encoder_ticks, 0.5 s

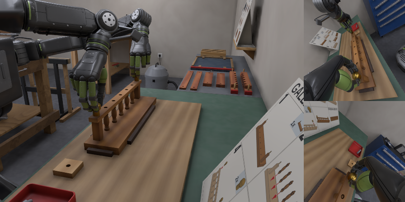R joints 125 9 -124 67 -71 111 -40, 530 -160 1002, 1 0 -100, -12 -99 0, 19, tips 17 30 124, 24 63 125, 6 64 126, -10 43 56, -22 42 51. L joints 98 35 -75 61 116 -88 -52, 566 177 1002, 0 0 -100, -13 99 0, 19, tips 16 -29 124, 24 -63 125, 6 -63 125, -10 -43 56, -22 -42 51. Torso joints 299. Base. Camera 763 -737 1243, -14 92 -36, 99 15 0
3465,2147,640,2815,1236,3308,1588,19,17,30,124,24,63,125,6,64,126,-10,43,56,-22,42,51,3164,2447,1191,2740,3373,1051,1458,19,16,-29,124,24,-63,125,6,-63,125,-10,-43,56,-22,-42,51,299,0,0,2048

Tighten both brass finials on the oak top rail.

3441,2107,607,2712,1309,3358,1674,4,18,44,120,23,56,123,5,56,122,-11,43,56,-21,41,52,3162,2384,1208,2625,3393,943,1283,4,11,-49,117,23,-55,122,6,-54,122,-10,-42,56,-22,-42,51,300,0,0,2048
